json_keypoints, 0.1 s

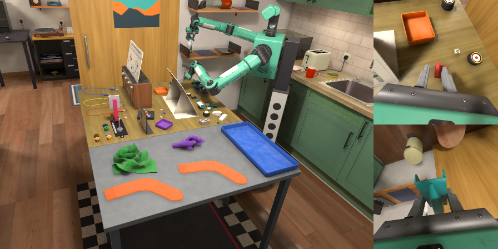R 781 -192 375, 33 -41 -85, 79 62 0, 49. L 716 170 73, 60 22 -77, 32 -95 -1, 28. Base. Camera -93 2200 954, 29 -81 -51, -93 -37 6
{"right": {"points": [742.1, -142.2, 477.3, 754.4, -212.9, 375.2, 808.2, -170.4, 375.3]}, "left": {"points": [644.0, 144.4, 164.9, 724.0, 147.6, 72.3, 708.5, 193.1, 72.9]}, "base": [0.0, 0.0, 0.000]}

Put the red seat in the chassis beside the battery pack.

{"right": {"points": [742.5, -142.3, 477.1, 758.5, -209.9, 375.0, 804.6, -173.6, 375.0]}, "left": {"points": [645.9, 142.6, 161.8, 725.9, 145.6, 69.2, 710.4, 191.2, 69.8]}}
